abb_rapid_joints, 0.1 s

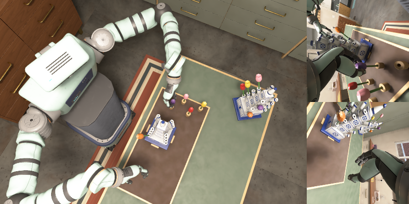R joints 107 80 -66 110 112 -73 12, 552 -190 204, 36 -21 -91, 50 87 0, 41, tips 12 12 105, 18 66 106, 3 66 105. L joints 78 80 -47 116 122 -66 -27, 509 175 115, 41 -1 -91, 0 100 -1, 20, tips 13 -23 105, 18 -56 106, 3 -55 106. Torso joints 149. Base. Camera 590 -129 1102, -15 25 -96, 86 52 0
T_ROB_R: MoveAbsJ [106.9,80.5,-65.7,109.9,112.4,-73.2,11.7], vmax, fine, tool0;
T_ROB_R: g_MoveTo 41.0;
T_ROB_R: Set_thumb [12.4,12.4,104.7];
T_ROB_R: Set_index [17.7,65.9,105.8];
T_ROB_R: Set_middle [3.1,66.1,105.5];
T_ROB_L: MoveAbsJ [78.0,80.3,-46.6,115.8,122.1,-66.0,-26.5], vmax, fine, tool0;
T_ROB_L: g_MoveTo 19.7;
T_ROB_L: Set_thumb [12.7,-23.0,105.0];
T_ROB_L: Set_index [17.7,-55.7,105.6];
T_ROB_L: Set_middle [3.0,-55.0,105.5];
Set_torso [148.7];
Set_base [0.0,0.0,0.0];

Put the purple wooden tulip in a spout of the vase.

T_ROB_R: g_MoveTo 41.1;
T_ROB_R: Set_thumb [12.5,11.9,104.7];
T_ROB_R: Set_index [17.7,66.0,105.8];
T_ROB_R: Set_middle [3.2,66.2,105.4];
T_ROB_L: g_MoveTo 2.9;
T_ROB_L: Set_thumb [13.7,-34.0,101.9];
T_ROB_L: Set_index [17.8,-48.7,103.7];
T_ROB_L: Set_middle [4.0,-52.6,103.7];
